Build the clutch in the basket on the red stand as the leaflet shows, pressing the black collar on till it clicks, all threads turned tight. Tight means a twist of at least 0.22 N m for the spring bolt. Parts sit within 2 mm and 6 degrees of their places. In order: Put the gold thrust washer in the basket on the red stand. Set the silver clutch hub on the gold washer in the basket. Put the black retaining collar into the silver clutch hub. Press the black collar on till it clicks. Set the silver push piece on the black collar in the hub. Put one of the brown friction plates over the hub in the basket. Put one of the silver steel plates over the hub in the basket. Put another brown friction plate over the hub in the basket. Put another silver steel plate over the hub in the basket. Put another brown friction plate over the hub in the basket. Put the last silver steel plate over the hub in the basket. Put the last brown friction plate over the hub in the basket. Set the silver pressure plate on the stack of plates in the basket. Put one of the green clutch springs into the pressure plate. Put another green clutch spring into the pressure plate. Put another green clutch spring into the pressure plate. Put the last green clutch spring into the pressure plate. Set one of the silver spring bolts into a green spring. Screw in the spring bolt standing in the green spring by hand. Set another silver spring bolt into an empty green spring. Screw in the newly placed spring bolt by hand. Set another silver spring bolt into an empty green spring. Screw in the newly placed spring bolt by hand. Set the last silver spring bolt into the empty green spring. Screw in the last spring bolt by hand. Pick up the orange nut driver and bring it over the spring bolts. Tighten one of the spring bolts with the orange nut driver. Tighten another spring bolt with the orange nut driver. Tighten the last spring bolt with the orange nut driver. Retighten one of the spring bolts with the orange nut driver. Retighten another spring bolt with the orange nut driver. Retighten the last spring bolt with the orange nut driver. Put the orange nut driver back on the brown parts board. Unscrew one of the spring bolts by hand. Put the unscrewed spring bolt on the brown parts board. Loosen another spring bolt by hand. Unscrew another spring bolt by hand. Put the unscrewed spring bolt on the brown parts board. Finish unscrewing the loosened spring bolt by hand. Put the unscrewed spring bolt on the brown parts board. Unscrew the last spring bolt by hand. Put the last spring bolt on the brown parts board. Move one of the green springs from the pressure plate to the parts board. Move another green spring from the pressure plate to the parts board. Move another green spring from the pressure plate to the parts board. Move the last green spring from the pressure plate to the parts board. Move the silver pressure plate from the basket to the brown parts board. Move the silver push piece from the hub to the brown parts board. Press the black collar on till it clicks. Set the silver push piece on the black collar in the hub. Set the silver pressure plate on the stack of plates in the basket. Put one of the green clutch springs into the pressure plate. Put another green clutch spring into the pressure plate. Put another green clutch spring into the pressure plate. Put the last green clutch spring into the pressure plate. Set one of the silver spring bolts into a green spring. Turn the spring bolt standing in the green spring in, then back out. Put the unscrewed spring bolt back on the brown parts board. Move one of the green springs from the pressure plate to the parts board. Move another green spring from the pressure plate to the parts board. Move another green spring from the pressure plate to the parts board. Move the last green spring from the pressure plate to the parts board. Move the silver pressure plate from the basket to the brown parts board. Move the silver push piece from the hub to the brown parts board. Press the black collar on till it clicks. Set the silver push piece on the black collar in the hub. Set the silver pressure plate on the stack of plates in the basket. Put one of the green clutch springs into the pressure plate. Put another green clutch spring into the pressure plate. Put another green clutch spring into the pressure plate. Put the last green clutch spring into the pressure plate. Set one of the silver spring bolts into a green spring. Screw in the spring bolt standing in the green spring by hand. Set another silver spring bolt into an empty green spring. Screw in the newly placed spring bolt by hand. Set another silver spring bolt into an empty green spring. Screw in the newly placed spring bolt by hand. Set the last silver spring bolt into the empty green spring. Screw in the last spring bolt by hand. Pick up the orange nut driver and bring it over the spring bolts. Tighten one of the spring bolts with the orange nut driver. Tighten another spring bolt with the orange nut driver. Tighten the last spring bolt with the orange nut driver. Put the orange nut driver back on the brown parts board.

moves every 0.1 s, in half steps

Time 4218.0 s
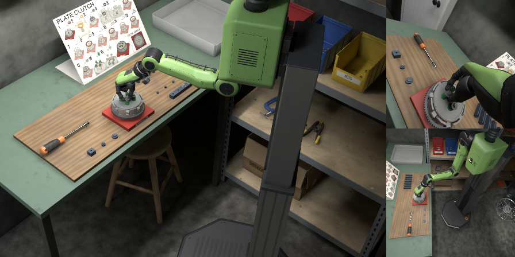C543 R451830651501600504403500522000t504538625i524557625m507545575r490541567e545790629

Rt509502499i495498499
Rt509503499i495497499
Rt509504499i495497499
Rt508505499
Rt506500500i498501500
